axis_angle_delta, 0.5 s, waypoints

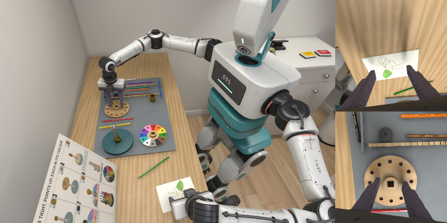R 564 -351 885, 0 0 -100, -91 42 0, 54. L 448 256 892, -6 -50 -87, 99 -12 0, 76. Base. Camera 622 487 1640, -29 -64 -71, -92 39 2

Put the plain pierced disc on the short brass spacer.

right position: 0.2 0.3 -1.5; rotation: 0.00 -0.91 0.41 0.1
left position: 0.0 0.0 0.0
base: 0.0 0.0 0.0
